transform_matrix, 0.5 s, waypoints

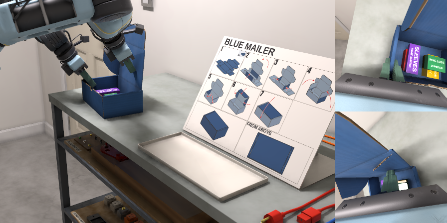R 557 -45 139, 54 27 -80, -6 -93 -36, 0. L 478 118 59, 56 -4 -82, -6 -100 0, 9. Base. Camera -31 -1264 486, 48 81 -35, 86 -51 0
right matrix: 0.842 -0.060 0.536 0.557 -0.239 -0.932 0.271 -0.045 0.484 -0.356 -0.799 0.139; gripper: 0.000
left matrix: 0.823 -0.059 0.565 0.478 -0.047 -0.998 -0.036 0.118 0.566 0.003 -0.824 0.059; gripper: 0.009
base: 0.000 0.000 0.000

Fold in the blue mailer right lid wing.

right matrix: 0.808 -0.104 0.580 0.499 -0.322 -0.902 0.287 -0.039 0.493 -0.419 -0.762 0.166; gripper: 0.015
left matrix: 0.823 -0.059 0.565 0.478 -0.047 -0.998 -0.036 0.118 0.566 0.003 -0.824 0.058; gripper: 0.028
